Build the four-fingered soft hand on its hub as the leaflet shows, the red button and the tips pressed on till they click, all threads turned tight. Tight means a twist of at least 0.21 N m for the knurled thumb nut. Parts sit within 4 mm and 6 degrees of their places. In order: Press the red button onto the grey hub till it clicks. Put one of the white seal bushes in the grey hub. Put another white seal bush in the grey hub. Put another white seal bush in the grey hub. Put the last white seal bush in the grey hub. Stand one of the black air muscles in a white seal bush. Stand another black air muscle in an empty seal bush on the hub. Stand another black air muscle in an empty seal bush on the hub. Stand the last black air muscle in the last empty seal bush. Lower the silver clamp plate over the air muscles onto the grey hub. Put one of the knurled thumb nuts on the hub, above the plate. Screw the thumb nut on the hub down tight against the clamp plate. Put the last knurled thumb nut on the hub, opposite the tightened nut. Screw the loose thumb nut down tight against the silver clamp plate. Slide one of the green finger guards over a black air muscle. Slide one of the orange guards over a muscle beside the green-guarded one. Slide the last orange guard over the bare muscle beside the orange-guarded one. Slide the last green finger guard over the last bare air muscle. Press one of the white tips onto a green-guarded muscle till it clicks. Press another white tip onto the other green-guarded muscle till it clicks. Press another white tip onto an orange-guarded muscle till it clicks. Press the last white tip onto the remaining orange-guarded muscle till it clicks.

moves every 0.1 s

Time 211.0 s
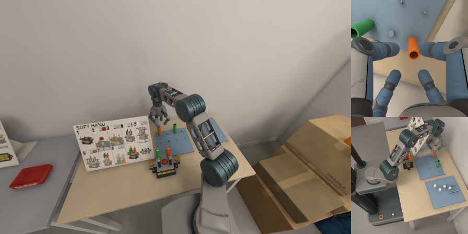C542 R470651400500600499401500516050t500465658i535500657m500534658r466500657e515573344

R489513500
R497507500501499500500
R499502500
hold
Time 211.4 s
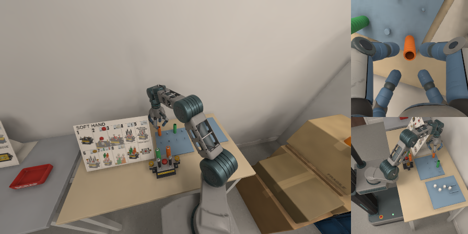C542 R469653400500600500401500515050t500465658i535500657m500534658r466500657e513575345

hold
R500505500t500506500i495500500m500495500r504500500
R499510500
R499518500t500506500m500495500r504500500e500509503
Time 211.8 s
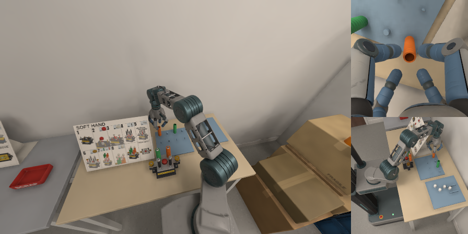C542 R468656400500600500401500515042t500470658i531500657m500531658r469500657e513575345

R499522500t500506500i495500500m500495500r504500500
R501519500t500506500i495500500m500495500r504500500
R500513500t500506500m500495500r504500500
R500507500t500506500i495500500m500495500r504500500
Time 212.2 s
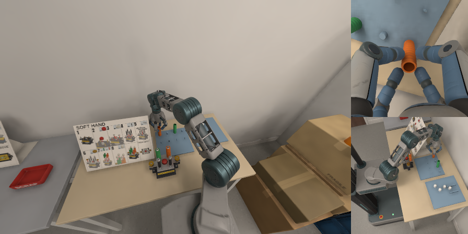C542 R468663400500600500401500515031t500476658i526500657m500526658r472500657e512579346

Rt500506500i495500500m500495500r504500500
Rt500506500m500495500r504500500
Rt500506500i495500500m500495500r504500500
Rt500501499i495500500m500499499r504500500
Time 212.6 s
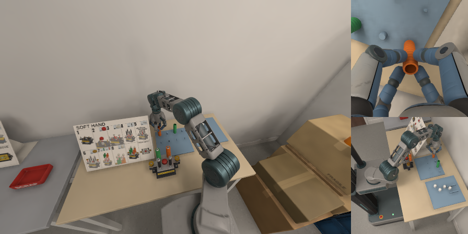C542 R468664400500600500401500515022t500482658i521500657m500522658r477500657e512579346

Ri495500500r504500500
Ri501500500m500499499r504500500
Rt500504499i496500498m500494498r504500499
R500499500t500511495i485500492m500483493r513500493
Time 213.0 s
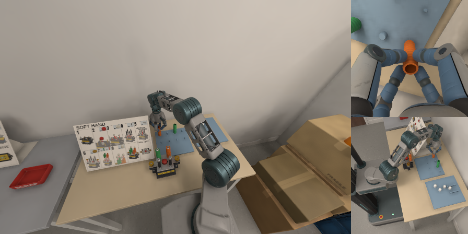C542 R468664400500600500401500515021t500482658i520500658m500522658r479500658e512579346

R500493500t500514493i479500489m500478489r518500490
R500485500
R500472500m500480490
R500460500t500512494
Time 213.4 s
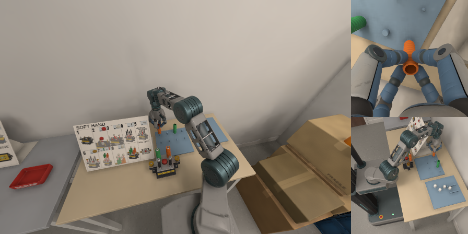C542 R468655400500600500401500516019t500484657i518500657m500521658r481500657e513577345

R500450500t500513494i480500489m500479489r518500490
R500445500t500514493i477500488m500476487r521500489
R500443499t500516491i475500485m500474485r523500486
R501444497t500517491i474500484m500472484r524500486
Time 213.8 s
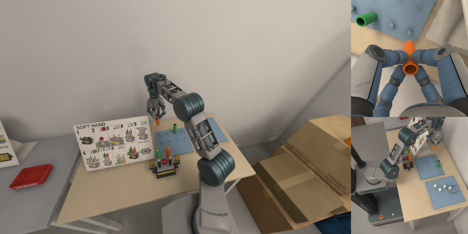C542 R468632400500600500401499516018t500484657i518500657m500521657r481500657e513571343

R504447489500502499500
R508454477499504500500
R513469462499506500500
R516484451500507500500e531477465
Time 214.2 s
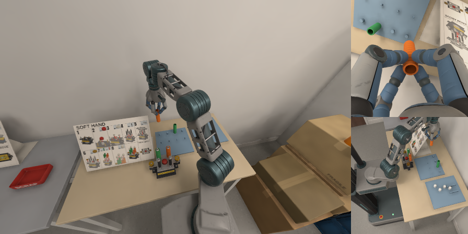C542 R472615388499600500402499522018t500484657i518500657m500521657r481500656e516564335

R518492447500508499500e536477460
R519494446499509499500e535480461
R518495445499509499500e535485464
R518496445499509500500
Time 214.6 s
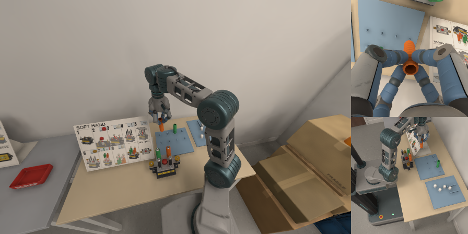C542 R480613365500600501406499534018t500484657i518500657m500521657r481500656e532555319

R519495445499508500500
R518495445499508500500
R517496446499508499500
R517497448499508499500
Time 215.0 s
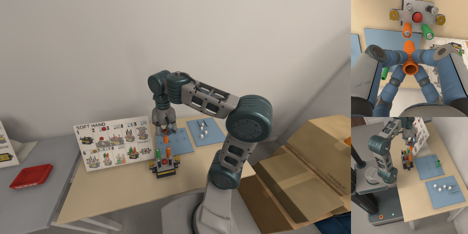C542 R488611343500600501411499545018t500484657i518500657m500521657r481500656e548552305

R515499453499507500500
R513501459499507500500
R510505472
R505508484498502499500
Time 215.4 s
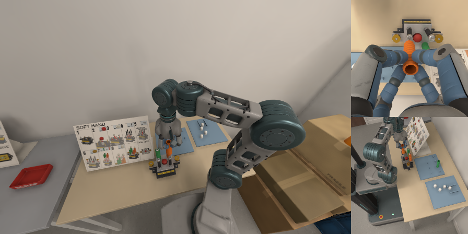C542 R493613328499600501415499552018t500484657i518500657m500521657r481500656e560552300

R501506493
hold
Rt500514493i477500487m501476487r521500488
Rt500511495i481500490m501480490r517500491
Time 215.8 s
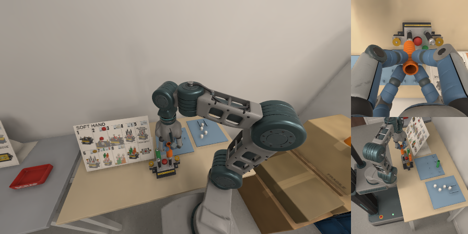C542 R494614327500600500415500553018t500484657i518500657m500521657r481500657e560552300

R500501500m501480490
R499504501m501480490
R499508502m501480490
R499512502
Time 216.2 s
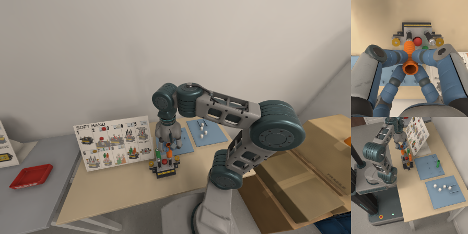C542 R493616327500600500415500553019t500483657i518500657m500521657r481500657e560552300

R500514501
R500514500m501480490
R500515499m501480490
R500521499m501480490
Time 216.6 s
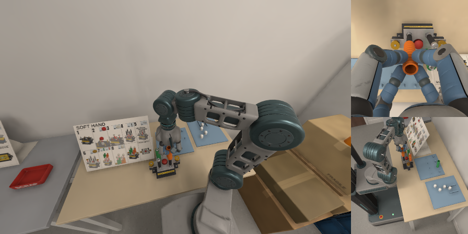C542 R493623327500600500415500553019t500483657i518500657m500521657r481500657e560552300

R501527500m501480490
R501532500t500512494i480500489m501479489r518500490
R501533499t500514493i477500487m501476487r521500488
R501529499t500516492i475500485m501474485r523500486
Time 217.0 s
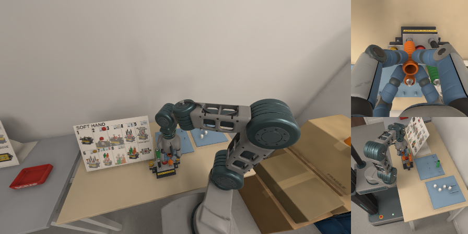C542 R494637327501600500415501553018t500484657i518500657m500521657r481500657e558552300

R501524500t500516491i474500484m501473484r524500485
R501518500m501473484
R500513500m502473484
R500507500m502473485
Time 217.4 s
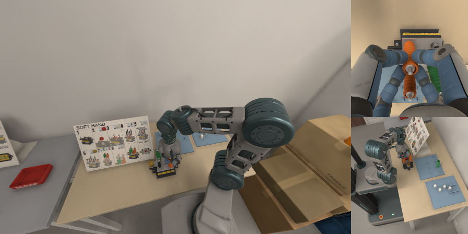C542 R494644327500600500415500553018t500484657i518500657m500521657r481500656e556552301

Rt500511495i481500490m502480490r517500491
Rt500512494i479500488m502478488r519500490
Rt500514493i476500486m502475486r522500488
Rt500512495i481500490m501480490r518500491
R500501500t500504498i493500497m500493497r506500497
R500500500t500499500i501500500m500501500r499500500
Rt500497500i503500500m500503500r497500500
R500498500t500495500i505500500m500505500r495500500
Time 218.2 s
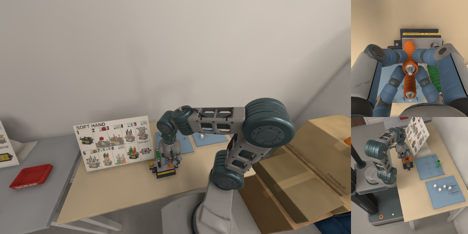C542 R494643327500600500415500553021t500482657i520500657m500522658r479500657e556552301

R500494500t500482499i516500499m500515499r483500500
R500487500t500484500i514500500m500513500r485500501
R500476500t500489500i510500500m500508500r491500501
R500467503
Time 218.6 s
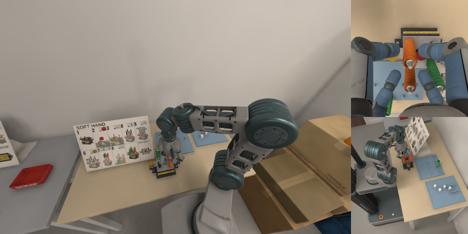C542 R494638327500600500415500553051t500465657i534500657m500535657r465500657e558552301

R501466515m500499500r501500500
R502470529
R503484542
R503499549
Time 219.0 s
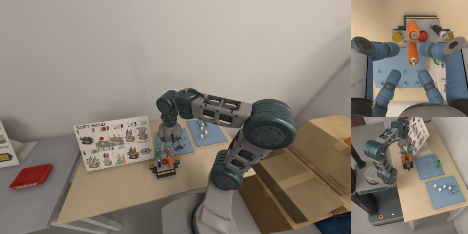C542 R494626338500600499415500553050t500465657i534500657m500535657r465500657e556552301

R503509552
R504514552
R504517551
R504519550502501500500
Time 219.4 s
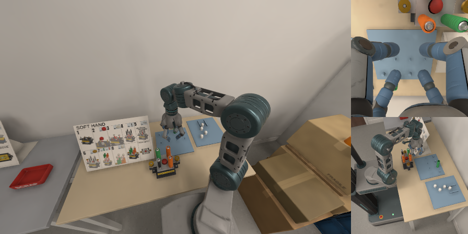C542 R496631359500600498415501553050t500465657i534500657m500534657r465500657e546553310

R503520549e484511530
R503520549
R504520549
R503520550
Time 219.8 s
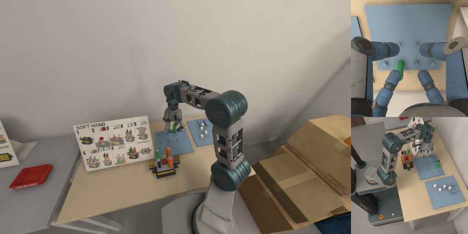C542 R497639380500600499415501553050t500465657i534500657m500534657r465500657e538558324

R503521549
R504522548
R503522544
R503521537
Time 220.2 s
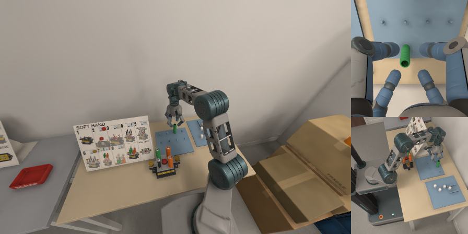C542 R498648400500600499415501553050t500465657i534500657m500534657r465500657e532566339

R502517525
R501513514
hold
R500502502
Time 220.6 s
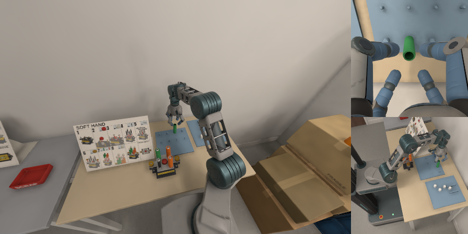C542 R498653407500600499415500553050t500465657i534500657m500534657r465500657e530570344

hold
hold
R500505500t500504500i496500500m500495500r505500500
R500510500
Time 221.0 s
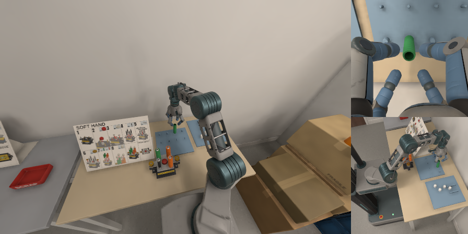C542 R498655407500600500415500553047t500467657i533500657m500533657r467500657e530570345

R501518501t500504500i496500500r505500500
R501523501t500504500i496500500m500495500r505500500
R500520500t500504500i496500500m500495500r505500500
R500513500t500504500i496500500r505500500
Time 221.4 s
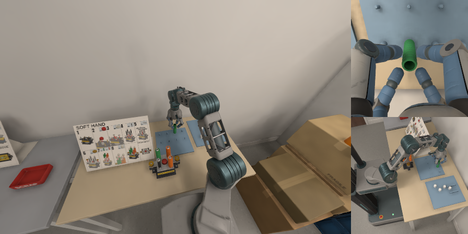C542 R498663407500600500415500553036t500472657i528500657m500527657r473500657e529573346

R500506500t500504500i496500500m500495500r505500500
Rt500504500i496500500m500495500r505500500
Rt500504500i496500500m500495500r505500500
R500500500t500504500i496500500m500495500r505500500
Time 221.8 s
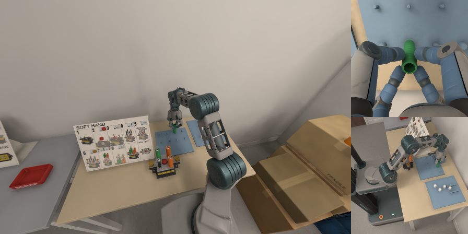C542 R498664407500600500415500553026t500477657i524500657m500522657r479500657e529573347

Rt500504500i496500500m500495500r505500500
Rt500504500i496500500m500495500r505500500
Rt500499500i498500500m500501500r501500500
Rt500506497i491500496m500490495r510500495
R500499500t500512494i481500490m500480489r520500489
R500494500t500518491i474500485m500473484r527500484
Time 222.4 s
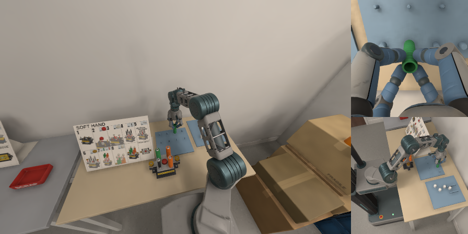C542 R498664407500600500415500553019t500480657i521500657m500518657r482500657e529573347

R500485499
R498473493
R496464486
R493461474
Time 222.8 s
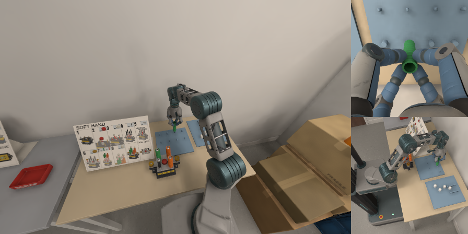C542 R498653404500600501416500554018t500481657i520500657m500518657r483500657e530569342

R491462464
R490464457
R489466455
R489468454
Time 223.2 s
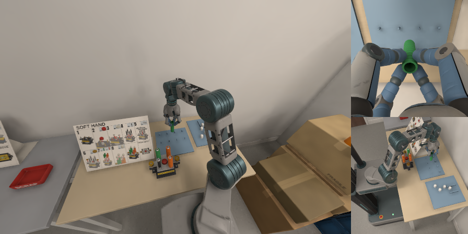C542 R494638388500600501416499554018t500481657i520500657m500518657r483500657e534559328

R488470453
R488471452
R488471451
R488471452
